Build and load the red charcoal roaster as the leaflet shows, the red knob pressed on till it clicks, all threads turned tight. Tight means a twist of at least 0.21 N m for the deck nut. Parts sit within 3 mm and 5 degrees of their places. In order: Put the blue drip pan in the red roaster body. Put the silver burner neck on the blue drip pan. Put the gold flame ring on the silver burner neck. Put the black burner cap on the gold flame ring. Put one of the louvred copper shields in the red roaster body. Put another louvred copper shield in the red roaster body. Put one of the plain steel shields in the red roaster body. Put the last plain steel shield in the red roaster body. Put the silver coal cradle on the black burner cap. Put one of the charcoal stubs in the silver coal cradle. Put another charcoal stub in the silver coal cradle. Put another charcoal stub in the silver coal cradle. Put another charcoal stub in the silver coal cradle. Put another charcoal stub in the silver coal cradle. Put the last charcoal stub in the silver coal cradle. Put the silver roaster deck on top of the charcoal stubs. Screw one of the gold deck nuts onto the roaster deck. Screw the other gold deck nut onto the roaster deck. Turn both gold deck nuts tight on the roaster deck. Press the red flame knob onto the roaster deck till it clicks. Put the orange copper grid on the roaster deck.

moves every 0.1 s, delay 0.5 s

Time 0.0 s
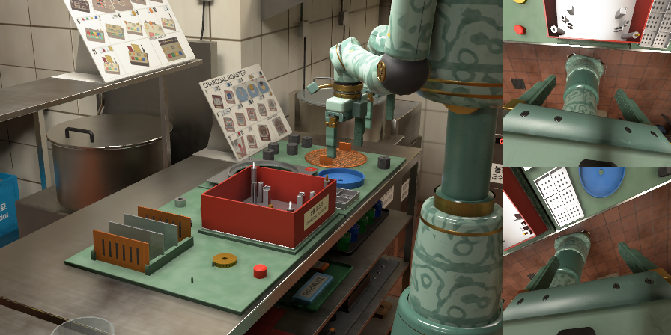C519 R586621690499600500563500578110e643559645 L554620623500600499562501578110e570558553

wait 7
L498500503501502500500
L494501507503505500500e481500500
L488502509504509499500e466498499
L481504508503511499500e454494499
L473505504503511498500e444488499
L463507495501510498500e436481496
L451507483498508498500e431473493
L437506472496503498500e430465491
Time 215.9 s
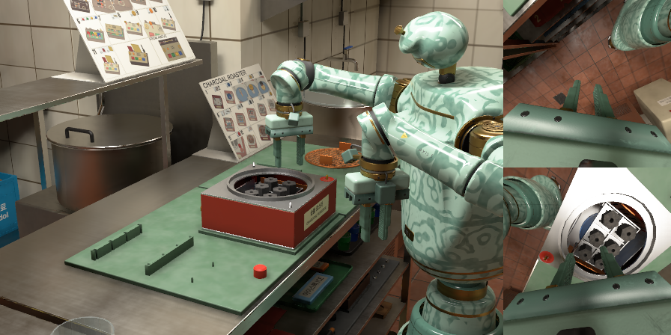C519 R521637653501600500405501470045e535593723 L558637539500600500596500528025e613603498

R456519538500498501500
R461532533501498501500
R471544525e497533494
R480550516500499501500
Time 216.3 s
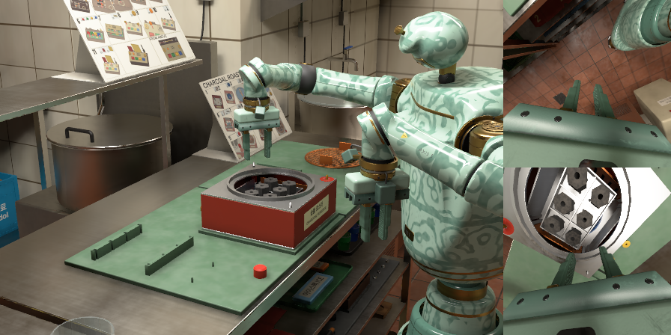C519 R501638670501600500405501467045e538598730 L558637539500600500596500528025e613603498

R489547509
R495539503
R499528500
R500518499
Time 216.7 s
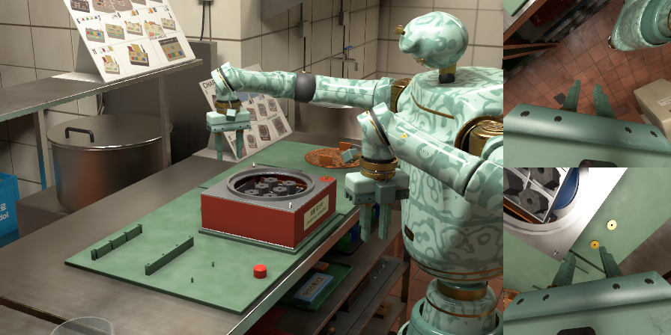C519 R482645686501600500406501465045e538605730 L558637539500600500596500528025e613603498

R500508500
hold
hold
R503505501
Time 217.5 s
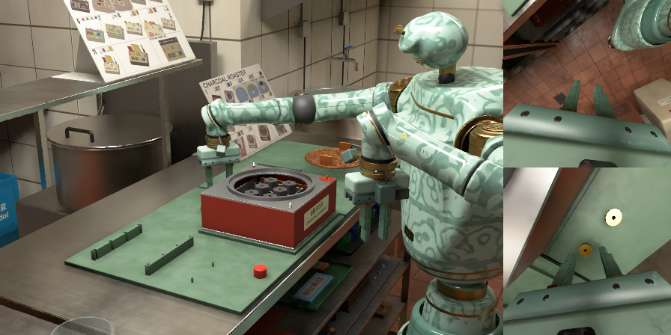C519 R476669691500600500407500464045e538620729 L558637539500600500596500528025e613603498

R500509500
hold
R501501500
hold
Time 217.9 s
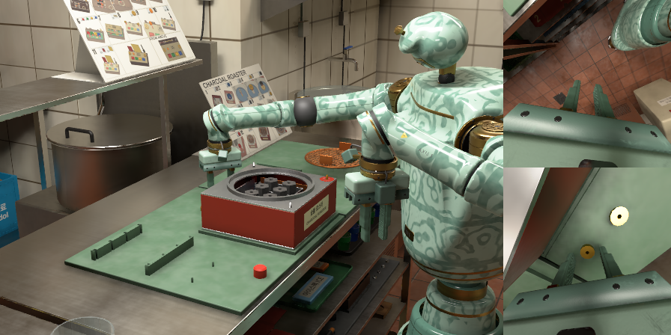C519 R477674692500600500407500464045e539622730 L558637540500600500596500528025e613603498

hold
R500500500500500500475
hold
hold
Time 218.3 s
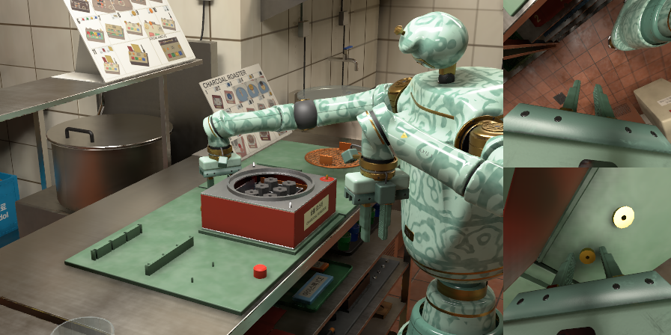C519 R477677692500600500407500464045e540624729 L558637539500600500596500528025e613603498

hold
R501497500
R500489500500500500493
R500477500
R502461497500498500500
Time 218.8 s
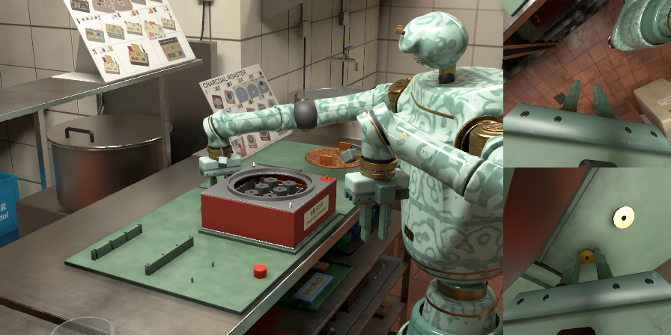C519 R477677692500600500407500464026e540624729 L558637539500600500596500528025e613603498

R504448494500496500500
R508442487500492500500
R513443479500488500500
R520451467500481499500
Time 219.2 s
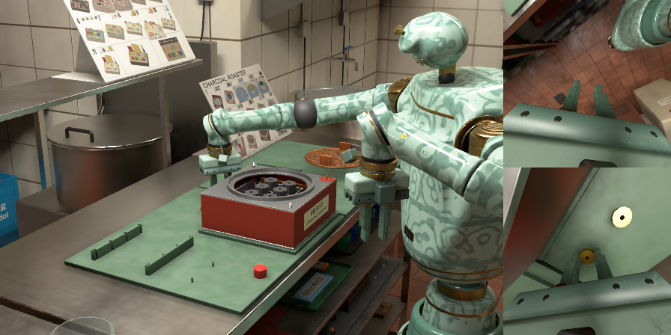C519 R477674692500600500407500464026e539623729 L558637539500600500596500528025e613603498

R525463458500475499500
R530478450500471499500
R532489446500468499500
R533496445500468500500
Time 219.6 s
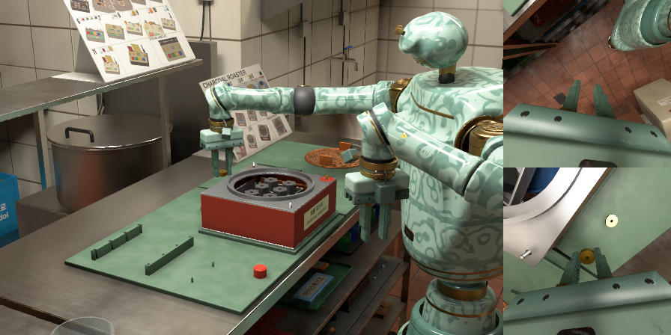C519 R480654688499600499410499457026e538614730 L558637539500600500596500528025e613603498

R533498445499468500500
R534498444499468499500
R534498444499467499500
R533499445499467500500e493507458
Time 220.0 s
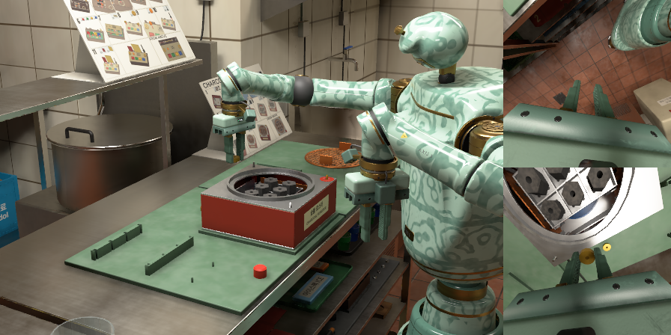C519 R490641670500600500431500428026e535605725 L558637539500600500596500528025e613603498

R533499446499468500500e496508456
R531499450499471500500e498502457
R528499455500474500500e500496461
R523502463500479500500
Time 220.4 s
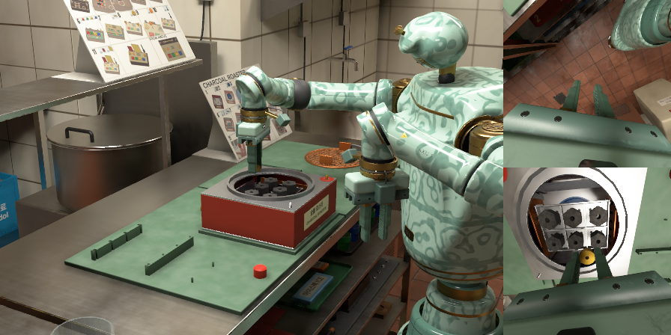C519 R503640647501600500471500404026e531605713 L558637539500600500596500528025e613603498

R517504471499483500500
R510508483499490500500
R505510493499495500500
R502507499
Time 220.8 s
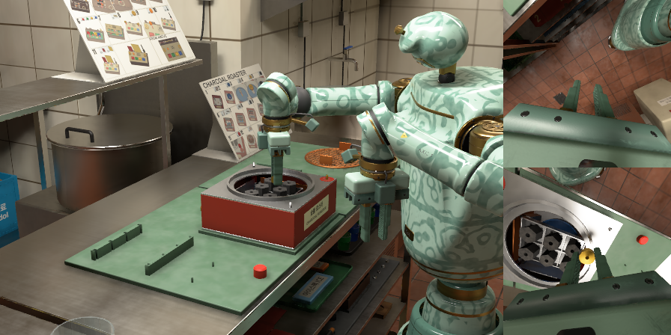C519 R516640625501600500515500401026e529607695 L558637539500600500596500528025e613603498

hold
hold
hold
hold
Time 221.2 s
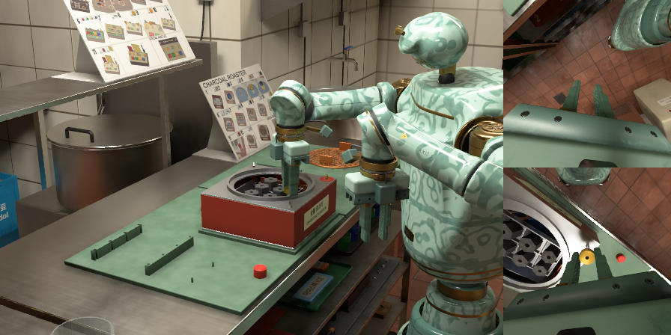C519 R522642615501600500536500407026e530608684 L558637539500600500596500528025e613603498

hold
R500499501
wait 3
R501502500
R501504500501500501500
R501505500
R501505500
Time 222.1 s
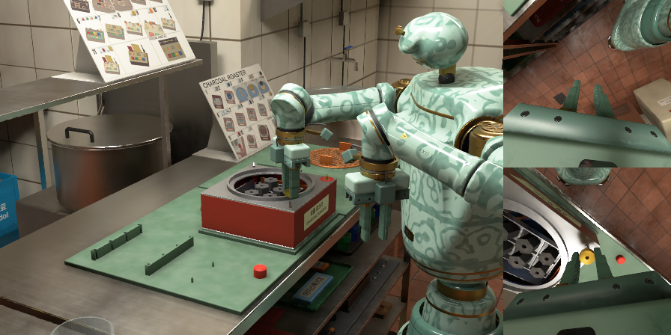C519 R522643615501600499536499407026e530610684 L558637539500600500596500528025e613603498

hold
hold
hold
R500501500
R500503500
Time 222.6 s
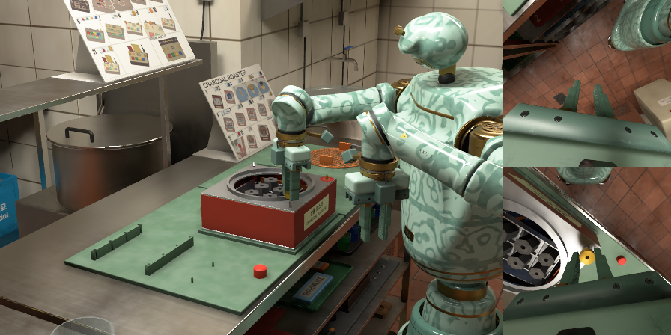C519 R522645615500600500536500407026e530611684 L558637539500600500596500528025e613603498

R500504500499500500500
R501505500
R501505500
R501505500
R500505500
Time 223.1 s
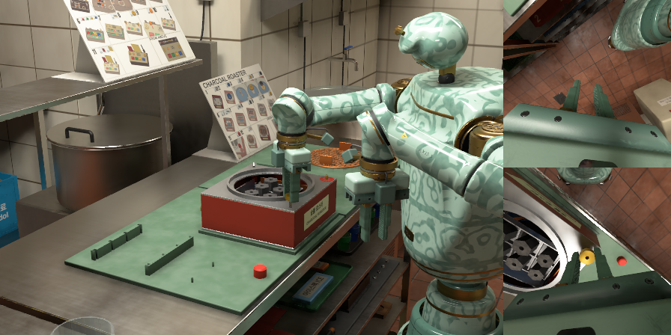C519 R522646615500600500536500407026e530612684 L558637539500600500596500528025e613603498

R500505500
R500505500
R500499500
hold
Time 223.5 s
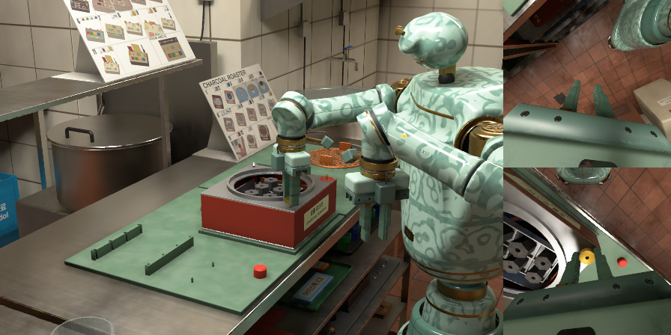C519 R523648615500600499536499407026e530614684 L558637539500600500596500528025e613603498

hold
hold
hold
hold
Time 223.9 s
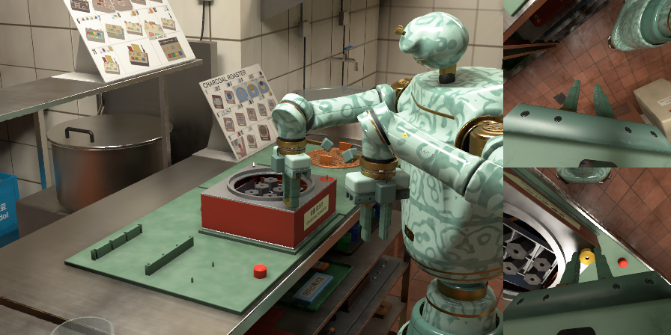C519 R522649615500600499536499407026e530615684 L558637540500600500596500528025e613603498

R501499500500500500523
hold
hold
hold
R500498501
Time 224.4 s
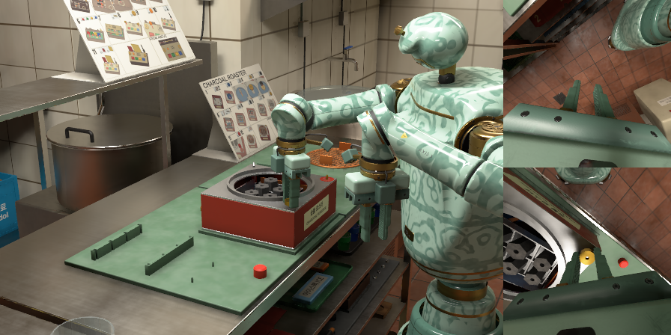C519 R522649615500600500536500407026e530614684 L558637539500600500596500528025e613603498

R499488502
R495478506
R484471518
R471472531
R462481541e498483531
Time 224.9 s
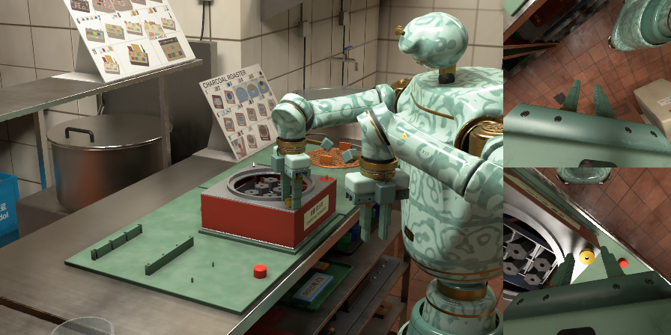C519 R523649615500600500536500407049e530614684 L558637539500600500596500528025e613603498

R457491546
R456497548
R456501548501499500500e501500527
R455502548e502500522
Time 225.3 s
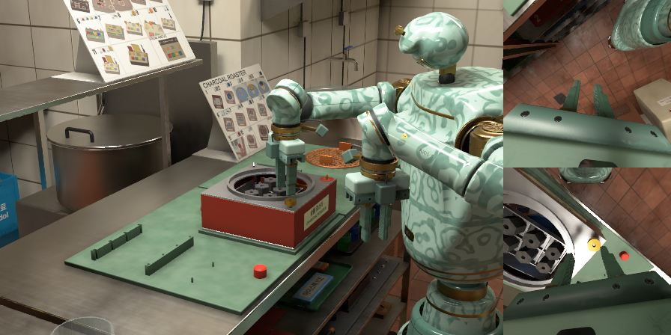C519 R518640620500600500536500407049e529608687 L558637539500600500596500528025e613603498

R455502548
R456504547
R457509546
R460521543
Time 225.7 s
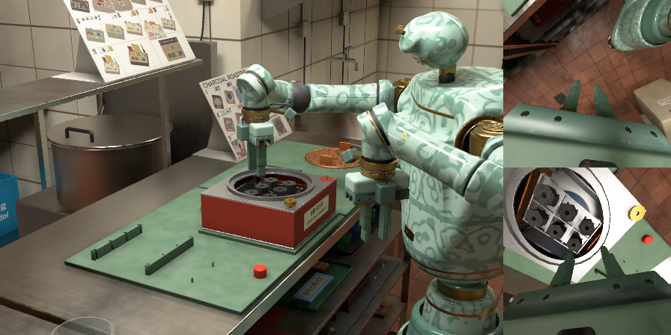C519 R500636639501600499536499407049e529605700 L558637539500600500596500528025e613603498

R465534538
R474546528
R483551518
R491548509
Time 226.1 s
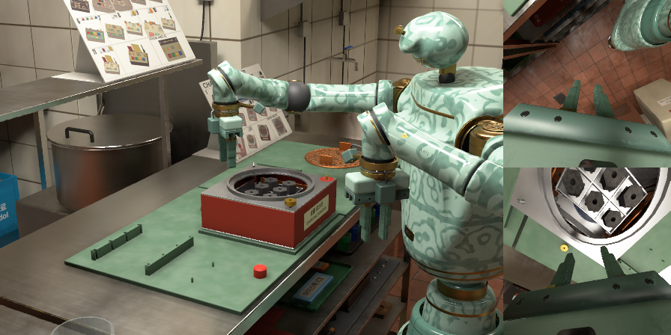C519 R482638658501600500537499407049e530606707 L558637539500600500596500528025e613603498

R496540503
R499528500
R500517500
R500508500
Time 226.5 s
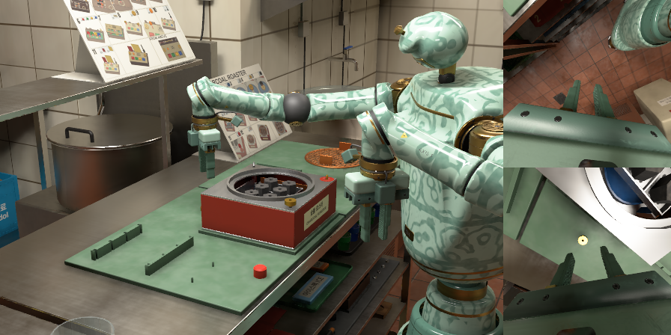C519 R469653673501600500537499407049e530614706 L558637539500600500596500528025e613603498

R501503499
hold
hold
R501505500500500500496
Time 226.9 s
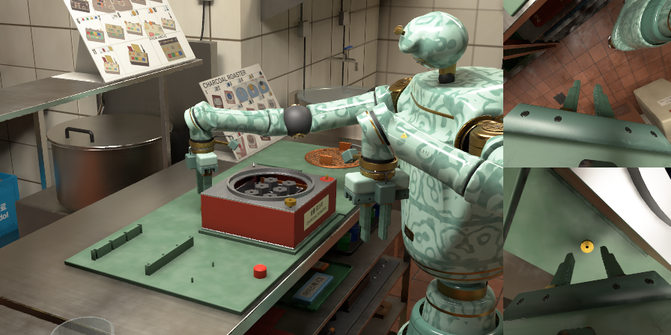C519 R467668675500600500537500407049e532622705 L558637539500600500596500528025e613603498

R501512500
R501516500
R501516500
R501513500
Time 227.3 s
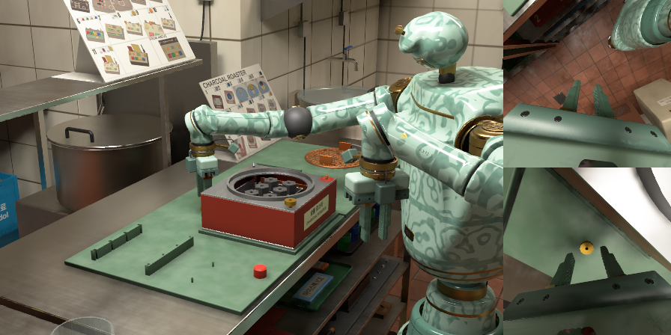C519 R467669675500600500537500407049e532624705 L558637539500600500596500528025e613603498

R501509500
hold
R500501500
R500500500
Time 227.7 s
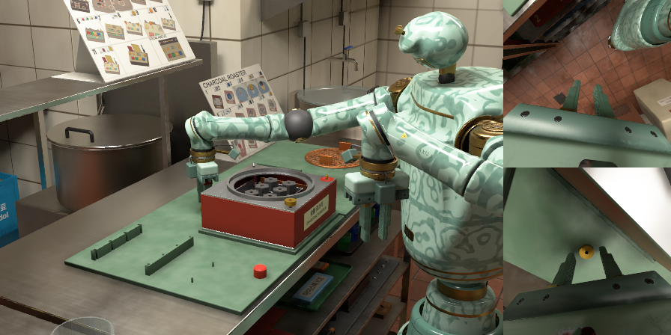C519 R467674675500600500537500407045e532626705 L558637539500600500596500528025e613603498

hold
R501499500500500500475
hold
hold
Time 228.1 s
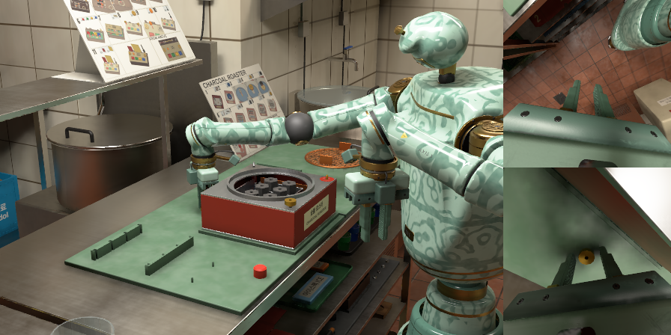C519 R467677675500600500537500407045e533628704 L558637539500600500596500528025e613603498

hold
R500498500
R501490500500500500494
R501479500
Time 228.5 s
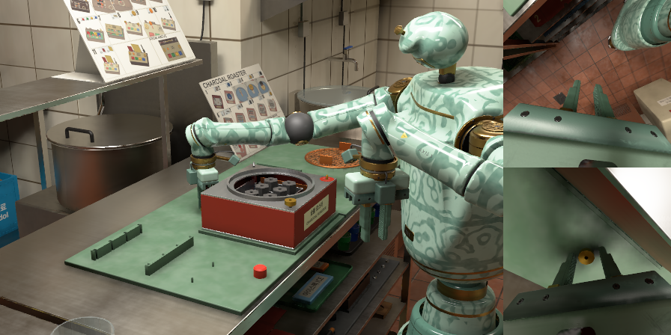C519 R467678674500600500537500407028e533628704 L558637539500600500596500528025e613603498

R503464502
R507452504
R515446508
R524447511
R535455517
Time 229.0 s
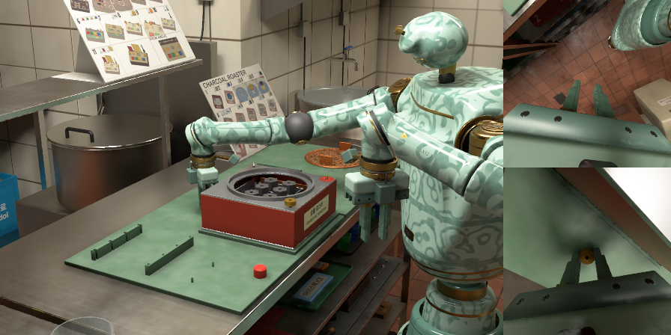C519 R467676674500600500537500407025e533627705 L558637539500600500596500528025e613603498

R544466521
R548477523
R547483521e521480547
R541490518e521480540
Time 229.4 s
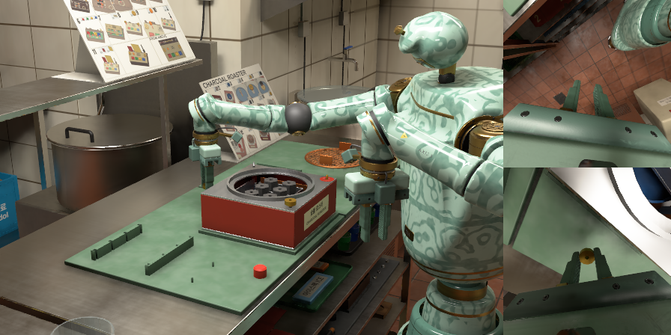C519 R470659676499600500537500407025e532621710 L558637539500600500596500528025e613603498

R533496515
R520503509
R510507504
R503506501
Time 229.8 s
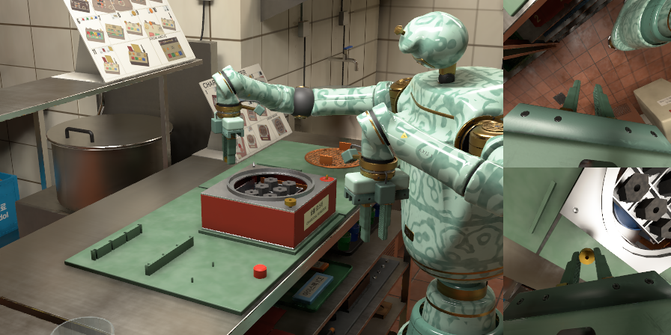C519 R486644683499600500537501407025e537613729 L558637539500600500596500528025e613603498

R501502500
hold
hold
R501503500
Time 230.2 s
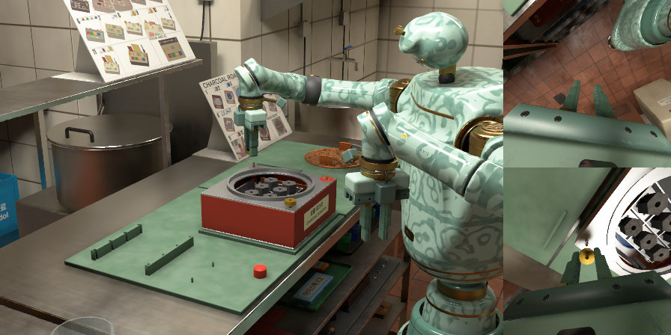C519 R500642689500600500537500407025e545609742 L558637539500600500596500528025e613603498

R502505500
R502506500
R501505500
hold
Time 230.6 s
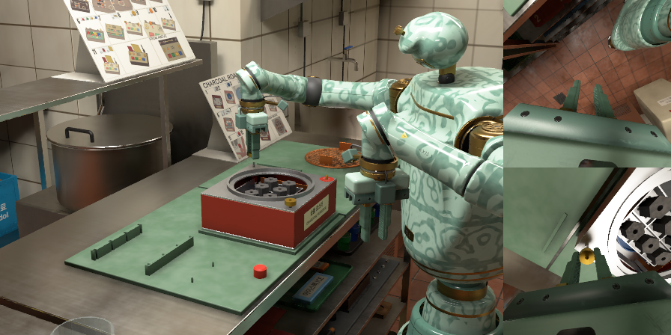C519 R500644689500600500537500407025e545609742 L558637539500600500596500528025e613603498

hold
hold
R501501500500500501500
R501503501
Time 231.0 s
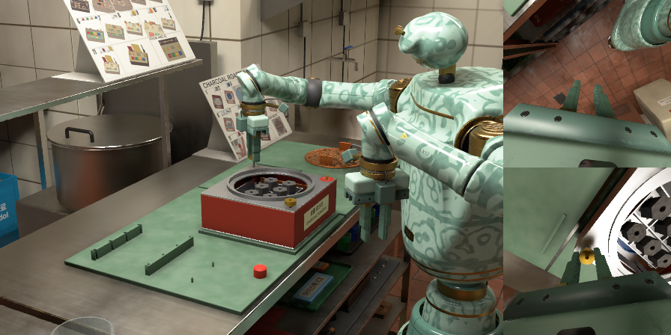C519 R501646689500600500537500407025e545611743 L558637539500600500596500528025e613603498

R501504501
R501505500
R501505500
R501505500
R501505500
